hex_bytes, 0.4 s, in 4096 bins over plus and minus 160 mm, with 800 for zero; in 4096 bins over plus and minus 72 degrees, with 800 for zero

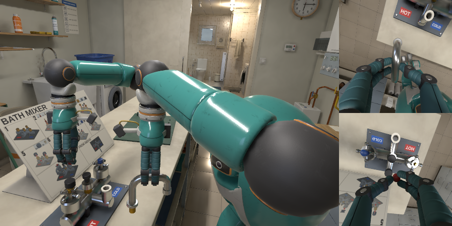R -265 322 517, 3 100 -6, 4 -6 -100, 7, tips 0 -13 145, 12 11 147, -12 11 146. L -32 307 423, -1 100 -5, -7 4 100, 12, tips 0 15 145, 12 -14 147, -12 -14 146. Base. Camera 501, 1 33 95, 100 -5 0

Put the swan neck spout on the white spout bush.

800800800800800800FFF800800800800800800800800800800800800800800800FF280080080080080080080080080087991885F
